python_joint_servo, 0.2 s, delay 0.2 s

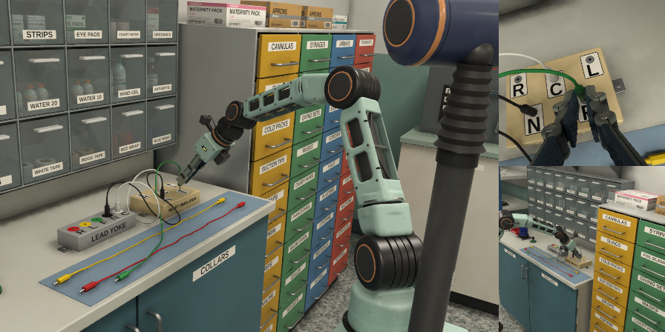R joints 40 29 27 89 6 27 -28, 703 -173 966, 65 4 -76, 6 -100 0, 11. Torso joints 219. Base. Camera -214 887 1431, 52 -80 -29, -83 -56 6
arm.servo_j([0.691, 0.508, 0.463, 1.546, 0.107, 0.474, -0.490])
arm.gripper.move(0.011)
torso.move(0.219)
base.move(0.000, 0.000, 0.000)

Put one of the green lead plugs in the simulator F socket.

arm.servo_j([0.696, 0.522, 0.466, 1.557, 0.109, 0.454, -0.499])
arm.gripper.move(0.000)
